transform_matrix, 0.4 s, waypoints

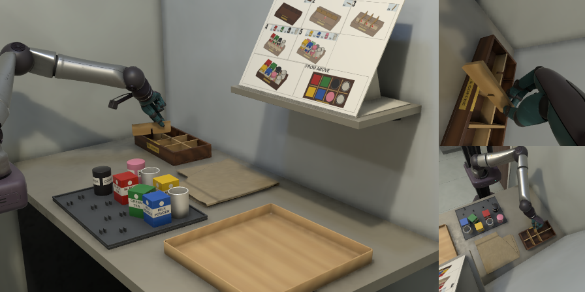R 712 185 117, 49 -21 -85, 38 92 -1, 1, tips 15 38 124, 24 54 126, 6 53 125, -9 40 61, -20 38 54. Base. Camera -342 -1607 717, 56 77 -32, 81 -59 -2
matrix: -0.786 0.382 0.487 0.712 0.320 0.924 -0.208 0.185 -0.529 -0.007 -0.848 0.117; gripper: 0.001; thumb: 0.015 0.038 0.124; index: 0.024 0.054 0.126; middle: 0.006 0.053 0.125; ring: -0.009 0.040 0.061; little: -0.020 0.038 0.054
base: 0.000 0.000 0.000

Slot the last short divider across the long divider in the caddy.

matrix: -0.846 0.053 0.530 0.800 0.046 0.999 -0.025 0.272 -0.530 0.003 -0.848 0.094; gripper: 0.000; thumb: 0.017 0.055 0.118; index: 0.021 0.044 0.122; middle: 0.005 0.044 0.121; ring: -0.010 0.040 0.061
